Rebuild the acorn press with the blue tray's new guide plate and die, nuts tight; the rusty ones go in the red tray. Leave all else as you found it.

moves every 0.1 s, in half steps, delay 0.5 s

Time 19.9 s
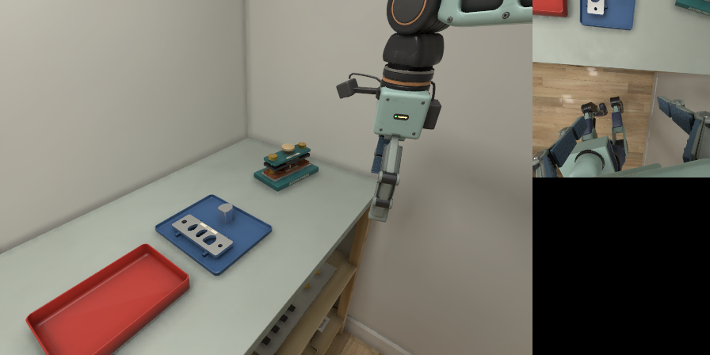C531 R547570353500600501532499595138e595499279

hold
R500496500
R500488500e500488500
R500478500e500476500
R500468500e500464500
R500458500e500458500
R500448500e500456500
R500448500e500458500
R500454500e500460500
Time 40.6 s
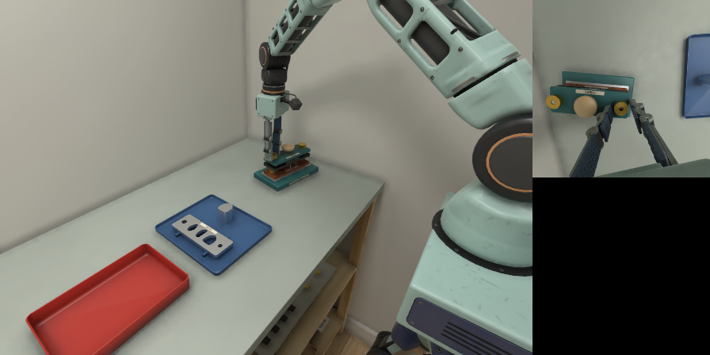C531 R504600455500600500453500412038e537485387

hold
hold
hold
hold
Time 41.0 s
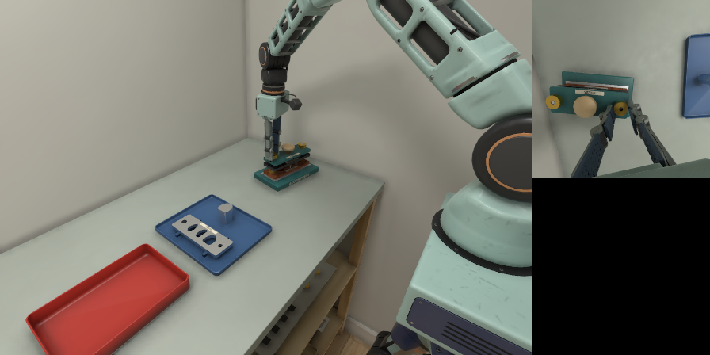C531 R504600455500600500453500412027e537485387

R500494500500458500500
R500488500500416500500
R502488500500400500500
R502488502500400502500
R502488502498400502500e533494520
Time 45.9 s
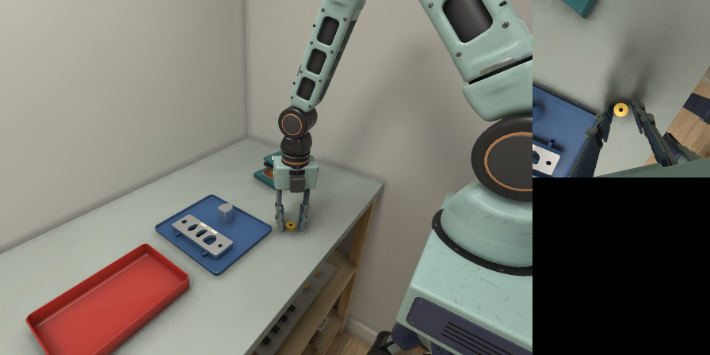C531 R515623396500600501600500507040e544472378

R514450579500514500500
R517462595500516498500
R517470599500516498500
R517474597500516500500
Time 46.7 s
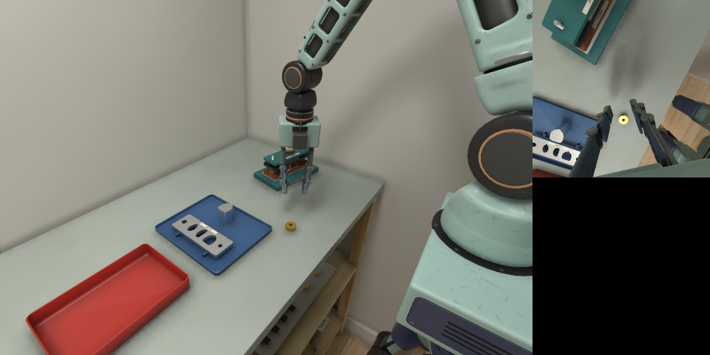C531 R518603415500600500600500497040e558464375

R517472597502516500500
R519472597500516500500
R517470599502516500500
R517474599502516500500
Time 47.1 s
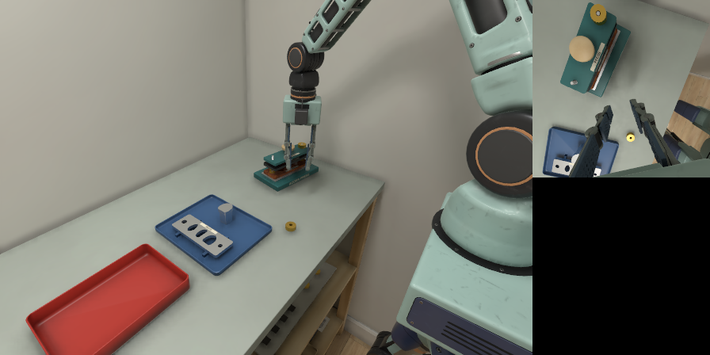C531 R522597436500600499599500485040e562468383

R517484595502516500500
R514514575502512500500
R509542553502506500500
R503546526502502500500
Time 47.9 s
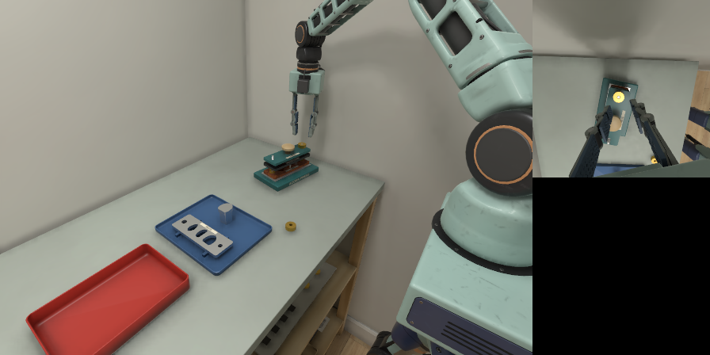C531 R529589474500600500593500464040e562485401

hold
hold
hold
hold
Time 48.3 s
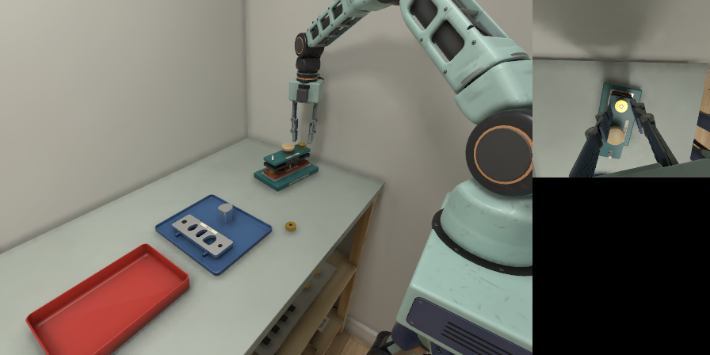C531 R530596478500600500593500463040e561490404

hold
R500510500
R500520500
R500524498
R500520498500502500500
R500510500
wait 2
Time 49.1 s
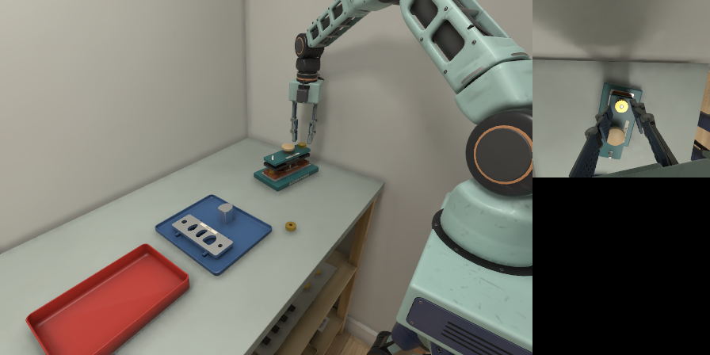C531 R530596478500600501593500463040e561490404

R500500500500500500460
hold
hold
hold
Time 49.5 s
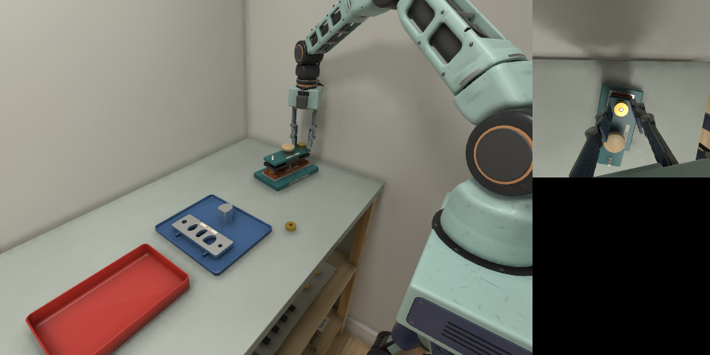C531 R530601477500600500593500463040e561492405

hold
hold
hold
hold
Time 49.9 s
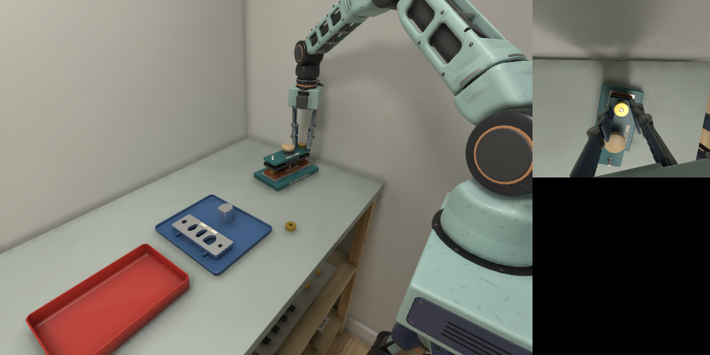C531 R530601478500600500593500463030e561492405

R500500500500454500500e520502507
R500500500498408500500
R500500500498388502500
R500500500498390502500
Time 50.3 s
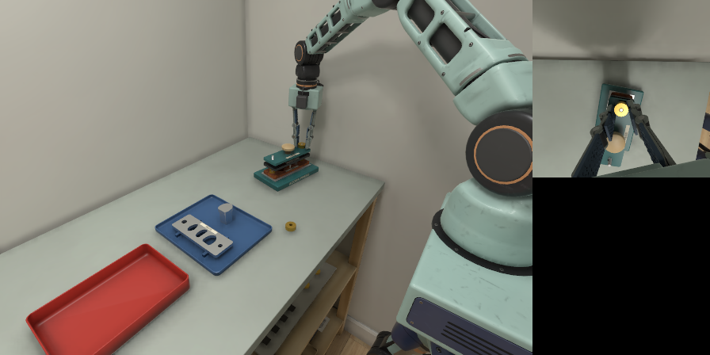C531 R530601478500600500593500463027e561492405

R500500500500390502500
R500500500498398502500
R500500500498438502500
R500500500500478502500
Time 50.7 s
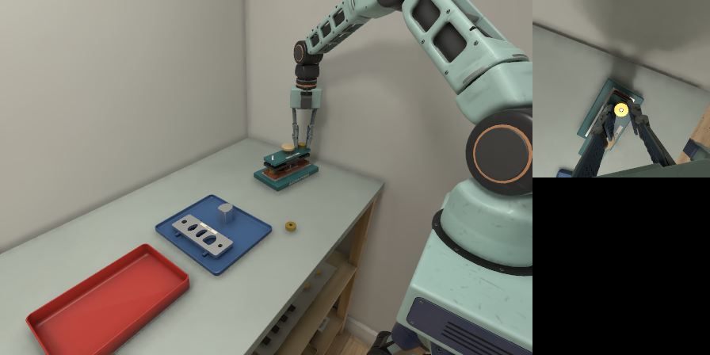C531 R530601478500600500600500505027e564492406

hold
hold
R500500500498500500511
hold
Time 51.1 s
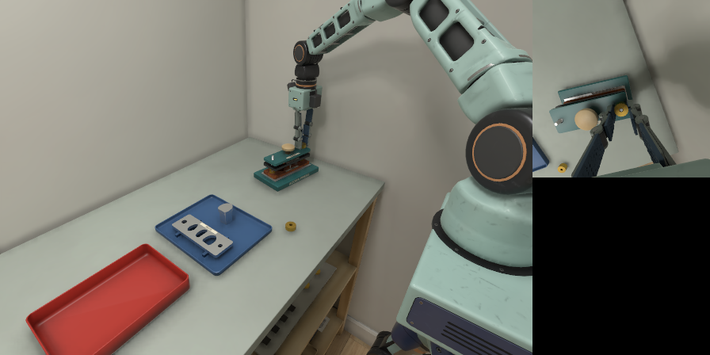C531 R530601478501600500568499573027e569493408

hold
hold
R502502498
R519502483
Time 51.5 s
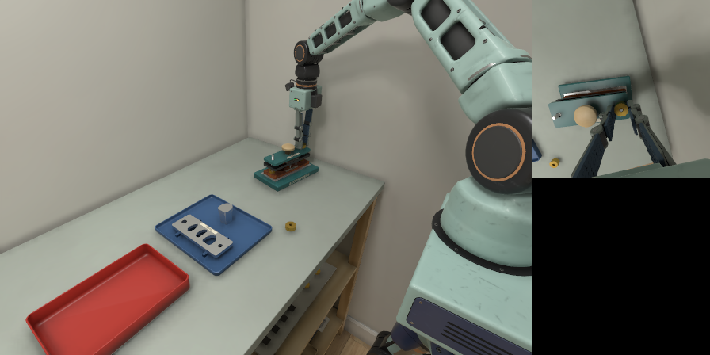C531 R530601477500600501565499576027e570493409

R534500470
R529498474
R515498487
R504500496500500500500
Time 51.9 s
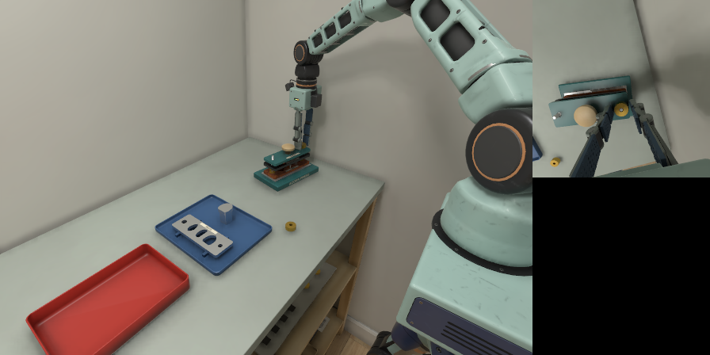C531 R530601477500600500565500576038e569494409

hold
hold
R500500500500500500462
hold
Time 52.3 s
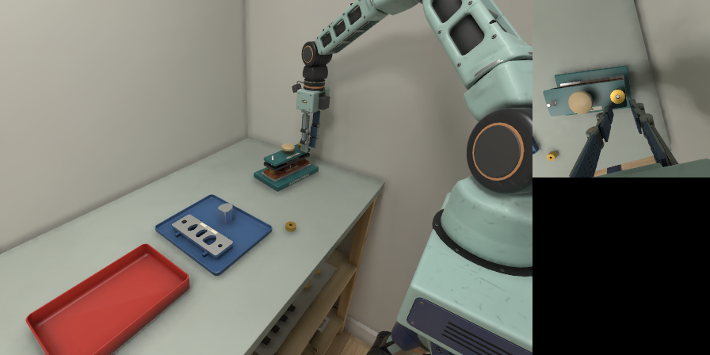C531 R535601473500600500565500576038e573489406

hold
hold
hold
hold
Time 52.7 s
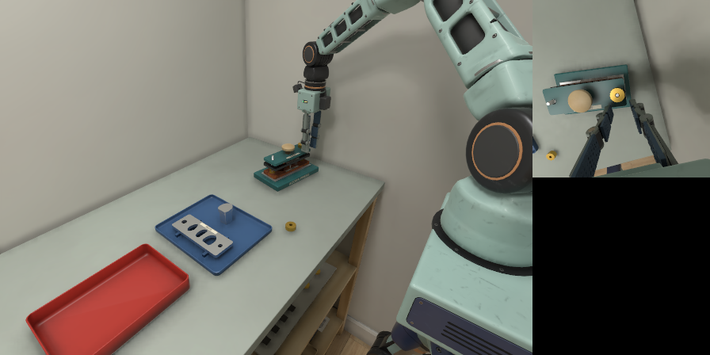C531 R535601472500600500565500576038e574488406

R500500504500502500500
R503500516500516500500
R504500528500530500500
R500502532500536500500
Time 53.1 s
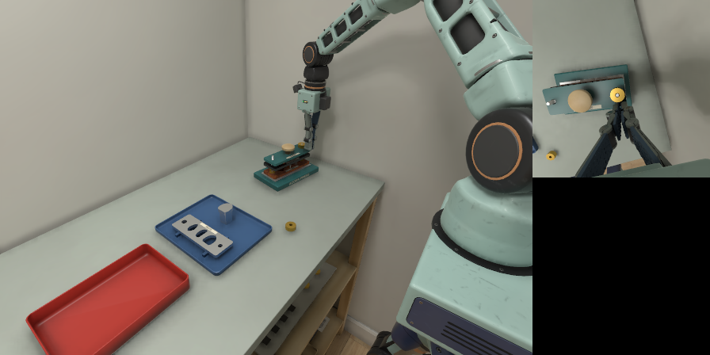C531 R535601472500600500565500576000e574488406

R490502536502536500500
R478502535502536500500
R476502529500536500500
R473500521500536500500
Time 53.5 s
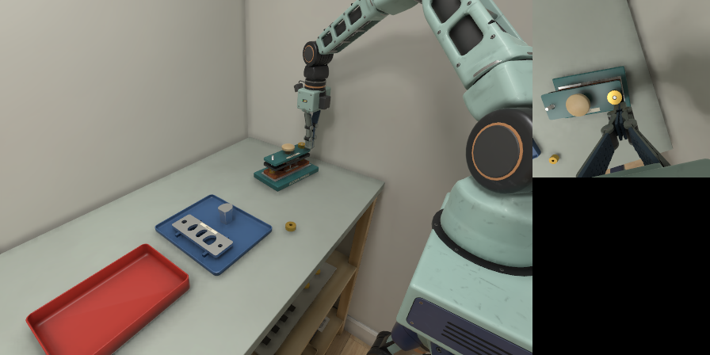C531 R536601475500600500571500570000e573489406

R467500512502536502500
R458500502502536502500e482508501
R459502488500536502500
R469502484500536500500
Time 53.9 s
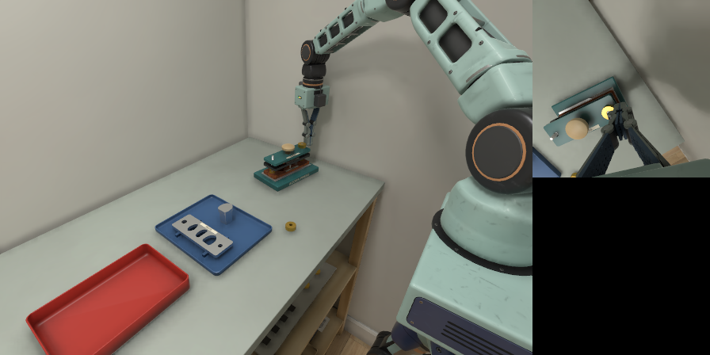C531 R535601481501600500586500551000e569494409

R475500481500536500500
R480500469498536500500
R488502457496538500500
R502502460498538500500
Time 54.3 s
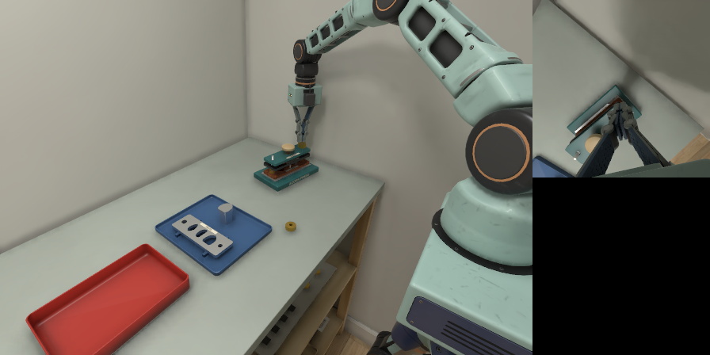C531 R528601484500600500597500524000e565498410

R506500468500536500500
R516500473498536500500
R529500476498536498500
R539500484500538498500
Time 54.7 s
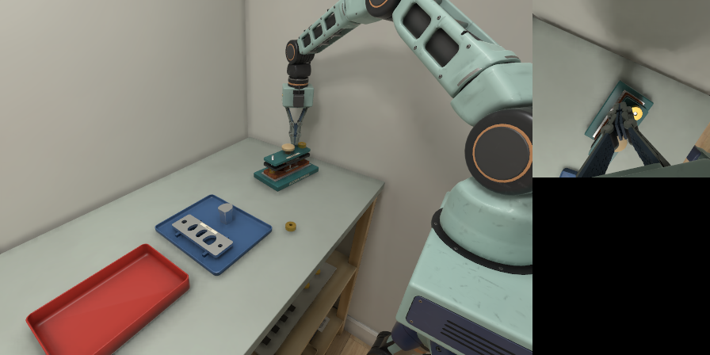C531 R523601480500600501600500497000e561496408

R536500492500538500500
R534500502500536500500
R535500512500536498500
R537500524500538498500
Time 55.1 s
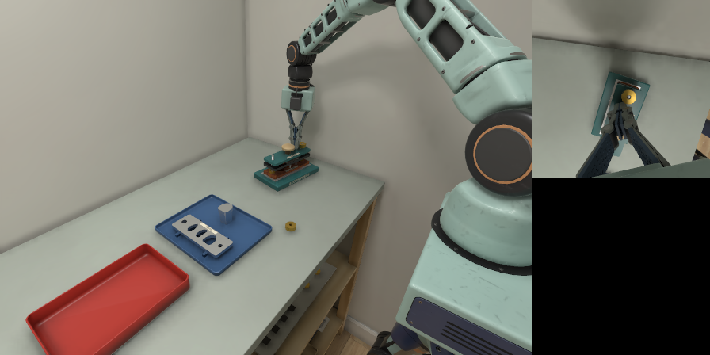C531 R524601473499600500595501470000e560490404

R528502536502538498500
R516502535502536498500
R504500532502536500500
R494500538502536500500
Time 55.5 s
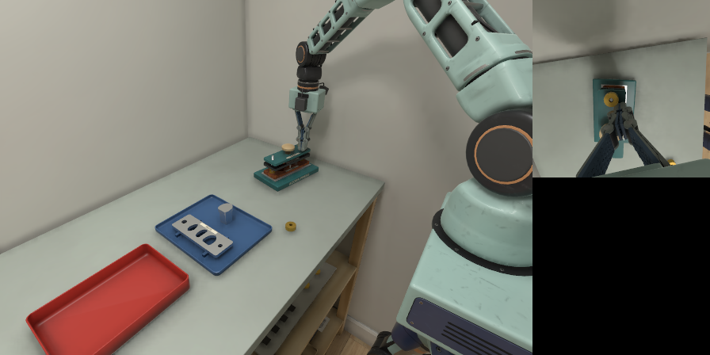C531 R530601470499600499584501446000e561486402

R478500535502536500500
R475500527502536500500
R475500521502536502500
R467500512502536502500
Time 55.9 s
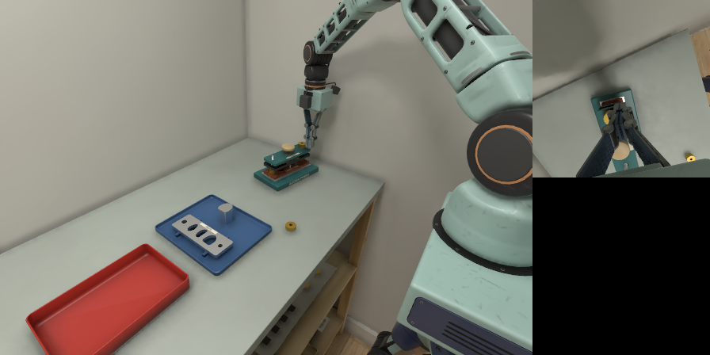C531 R537601476501600499565499424000e561488403

R458500500500536500500
R458500490500536500500
R467502486500534500500
R475500481500536502500
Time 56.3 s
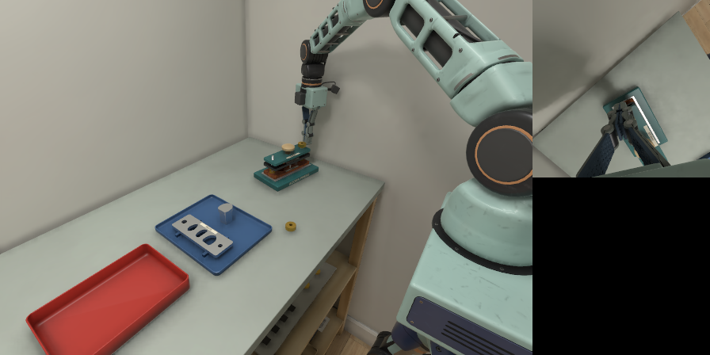C531 R534601483501600500542500409000e558494406

R480502469498536502500e491484485
R490502459498536500500e493476482
R502502462498536498500
R508498470500536500500
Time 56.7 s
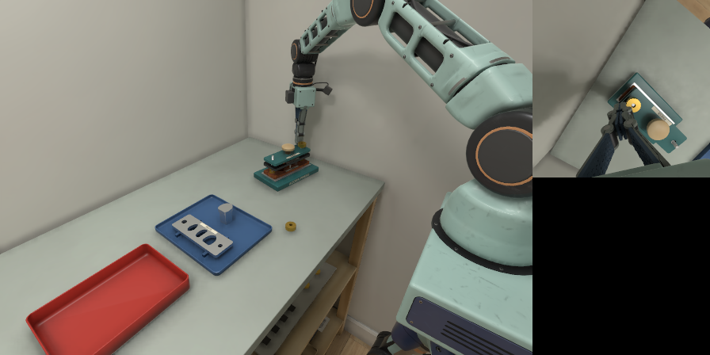C531 R527601483501600501516501401000e553498406

R516500471498536500500
R529500474498538498500
R539502486500538498500
R536502494500536498500
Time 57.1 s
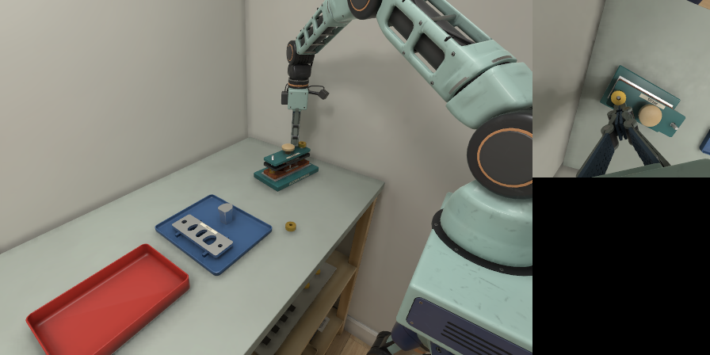C531 R523601478500600501490501401000e550494403

R536502498498536498500
R535502512500536498500
R535502524500534498500
R521502527502522500500
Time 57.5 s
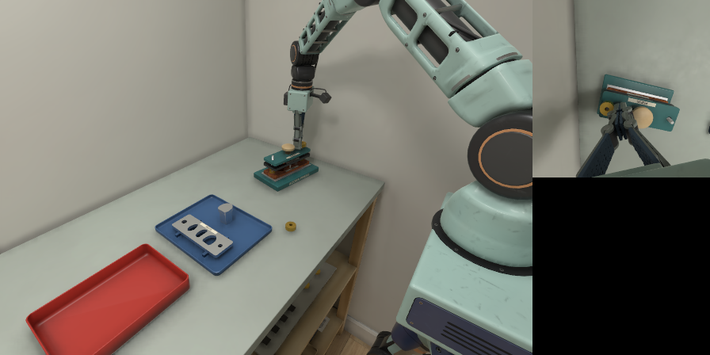C531 R526601472499600501463500407000e549489399

hold
hold
R500500498
R504500494500498500538
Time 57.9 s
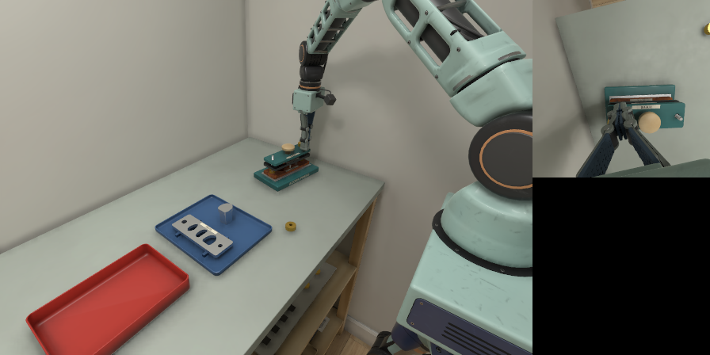C531 R533601471500600500440500420000e549487397

hold
R502500498500500500500
hold
hold
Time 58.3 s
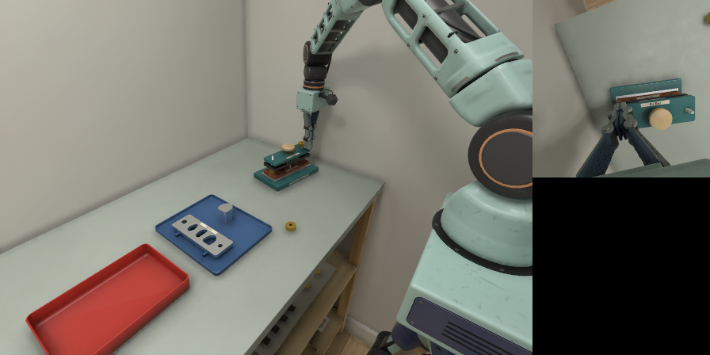C531 R535601473500600500434500425000e550488399

hold
R498498502
R489498511
R479496519
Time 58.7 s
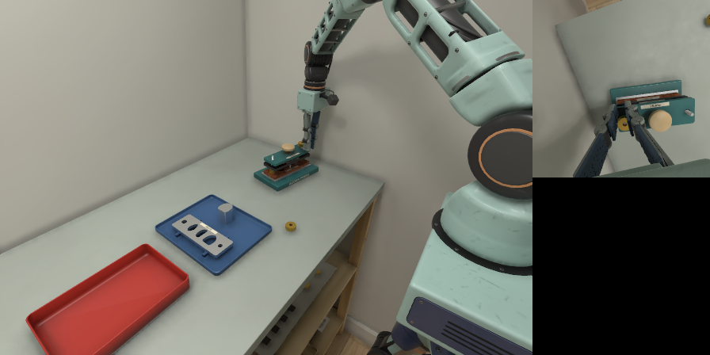C531 R535601473500600500435500424017e550487398

R475496521
R477496519
R487498513
R494498506
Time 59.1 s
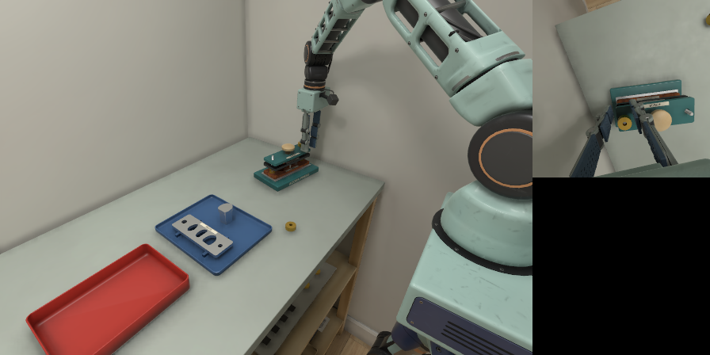C531 R535601473500600500435500424038e550487398

R498500502
hold
hold
R502500500500500500462
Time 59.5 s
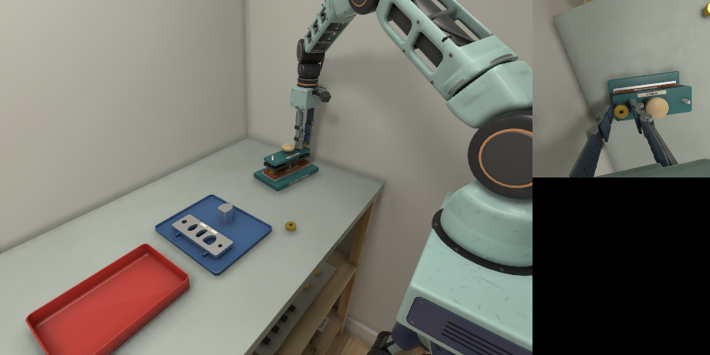C531 R530600477500600500435500424038e548492400

hold
hold
hold
hold
hold
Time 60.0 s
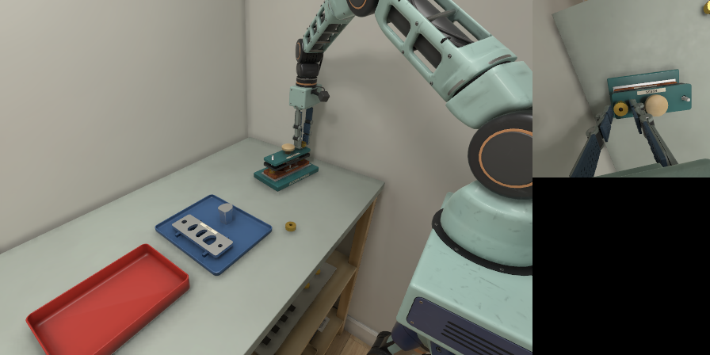C531 R529600478500600500435500424038e548492401

hold
hold
hold
hold
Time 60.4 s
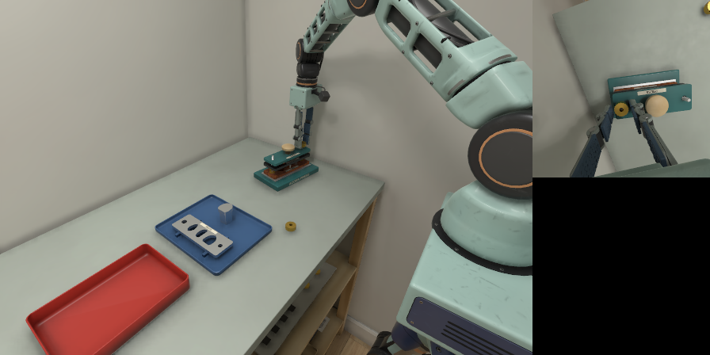C531 R530600478500600500435500424032e548492401

R500494500500460500500
R500490500500420500500
R500488500500408500500
R500488500500406502500e530492508
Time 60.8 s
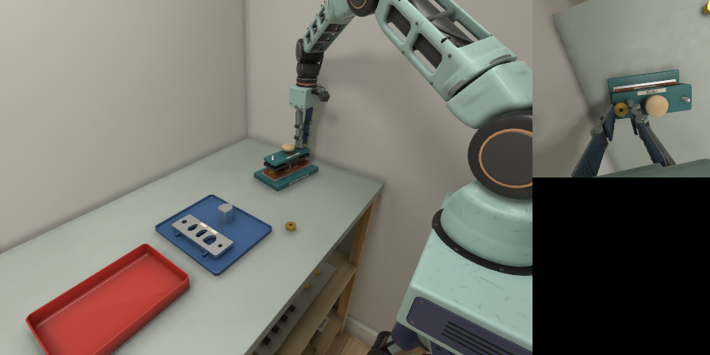C531 R530600477500600500435500424026e548492401

R500488500500406502500e534492510
R500488500500406502500
R500488500500406502500
R500488500498406502500
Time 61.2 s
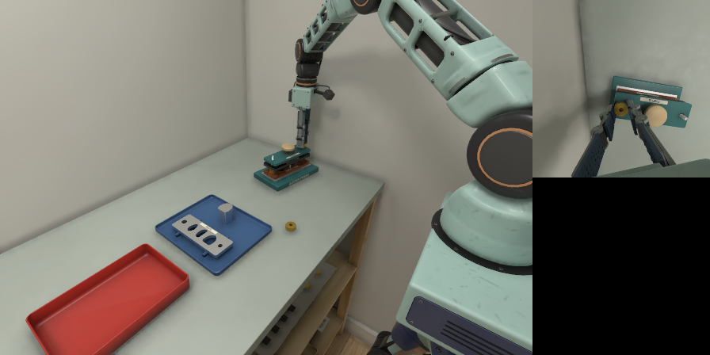C531 R529600477500600500468500405026e549492401

R500490500498406502500
R500504500498406500500
R500506498500406500500
R500506498500406502500
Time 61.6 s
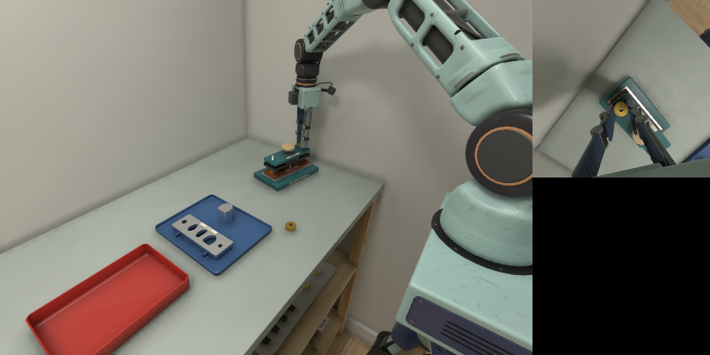C531 R529600477501600500537500407026e555491403

R500506500498406502500
R500504500498410500500
R500500500500446500500
hold
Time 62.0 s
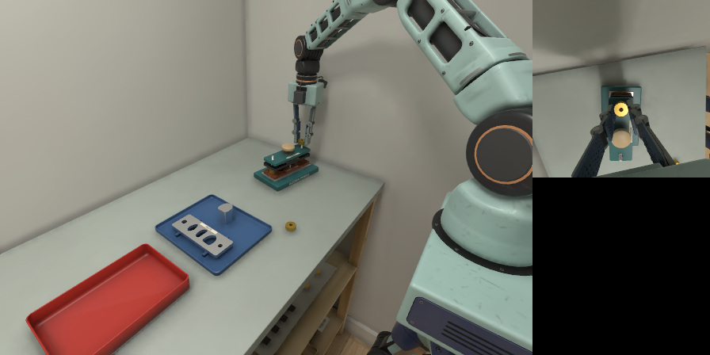C531 R529598478501600500589500455026e560490404

R500500500500498500500
hold
R500498500
R500484500
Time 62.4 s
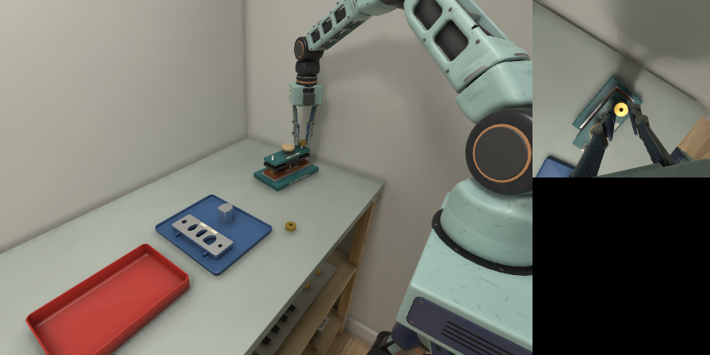C531 R530599478500600500598500518026e564491406

R502470496
R517466483500502500500e521470483
R534474468500506500500
R550504457498508500500
R559538447498508500500
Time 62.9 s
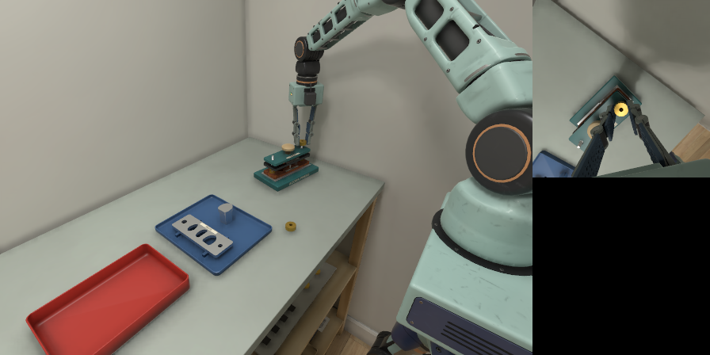C531 R530598478500600500598500521026e565491406

R561558445498508500500
R561560443500510500500
R555564449500508500500
R546570458500508500500
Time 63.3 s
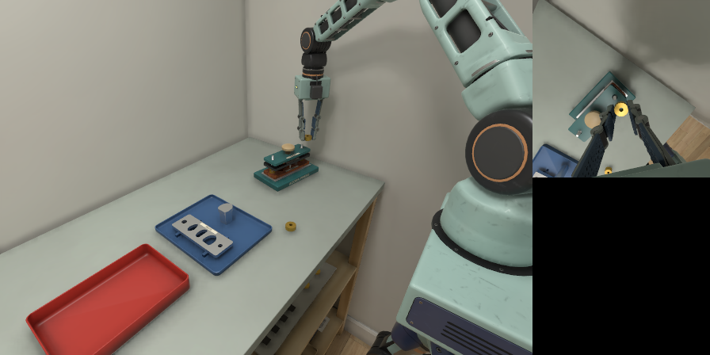C531 R535592473500600501598500519026e569485402

R529570474
R515562487
R506544494
R502526498
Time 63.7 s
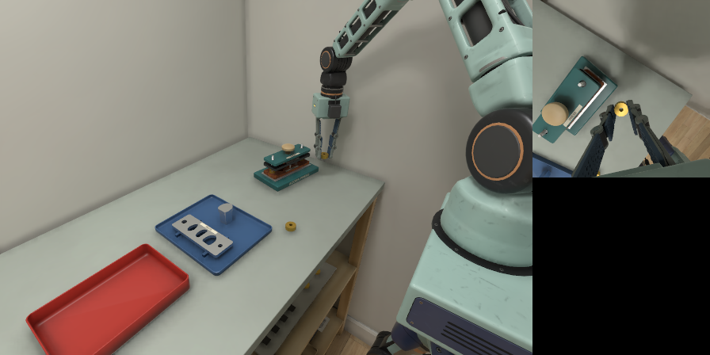C531 R548605461500600501599500512026e574479399

R500516498
R498512500
hold
hold
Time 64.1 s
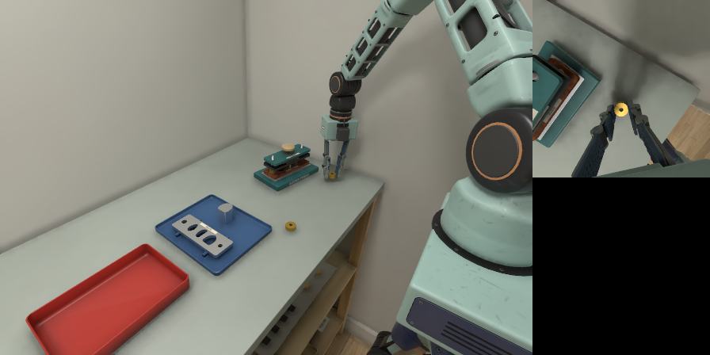C531 R553619456500600500600500510026e576483402

R500504502500500500514
hold
hold
hold
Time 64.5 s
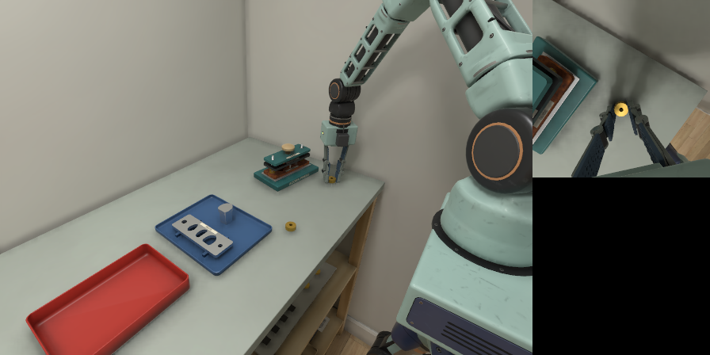C531 R554622456500600500600500509026e575485404

hold
hold
hold
hold
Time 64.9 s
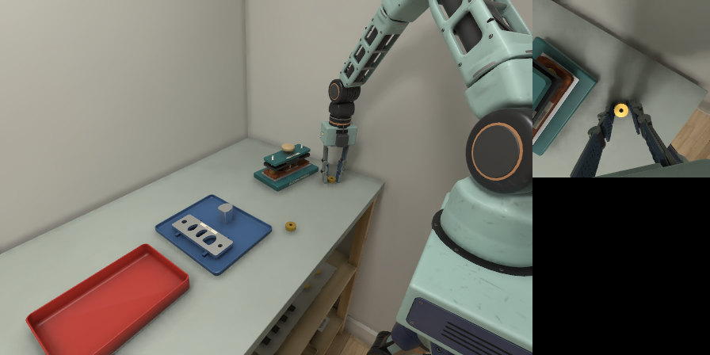C531 R554623456500600500600500509038e575485404

R500486498
R500468498
R500444500
R498426502500502500518
R486414505498508500500e506462466
R467414510498518500500e496468470
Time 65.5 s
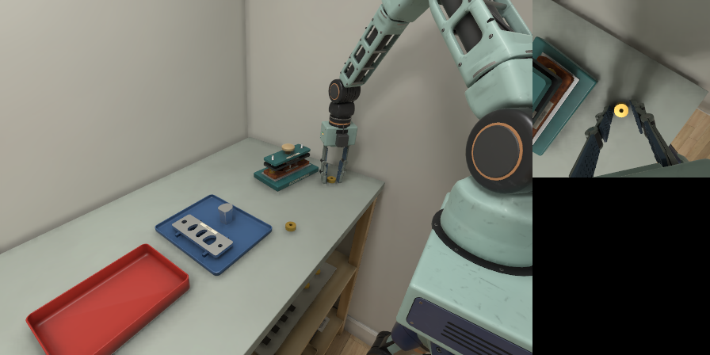C531 R554622456500600500600500509040e575485404

R445426519500538500500
R427444522500558498500
R417452523500564498500
R414456525500564500500
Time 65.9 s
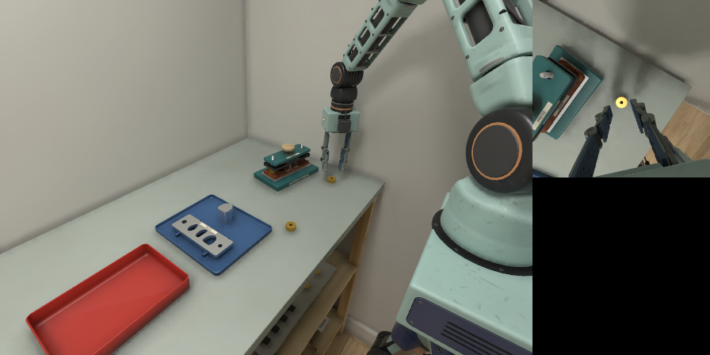C531 R553609456500600501600500508046e576479398

R412458527500568500500
R416468525500566500500
R431494520502552500500
R451520513502536500500
